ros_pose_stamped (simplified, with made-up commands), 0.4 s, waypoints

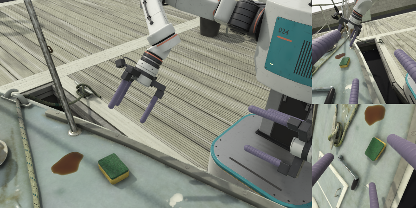R 648 -267 684, 66 -3 -75, -31 -92 -24, 116. L 515 94 762, -1 -100 -10, -100 1 2, 116. Camera 1066 307 1193, -57 -59 -57, -72 69 0
right_pose: {position: {x: 0.6478, y: -0.2672, z: 0.6843}, orientation: {x: -0.917, y: 0.190, z: -0.347, w: 0.057}}
right_gripper: {position: 0.1160}
left_pose: {position: {x: 0.5151, y: 0.0937, z: 0.7621}, orientation: {x: 0.525, y: -0.522, z: 0.470, w: 0.481}}
left_gripper: {position: 0.1160}

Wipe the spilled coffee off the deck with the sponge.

right_pose: {position: {x: 0.7242, y: -0.2454, z: 0.5618}, orientation: {x: -0.910, y: 0.303, z: -0.278, w: 0.057}}
left_pose: {position: {x: 0.5141, y: 0.0932, z: 0.7624}, orientation: {x: 0.525, y: -0.522, z: 0.470, w: 0.481}}
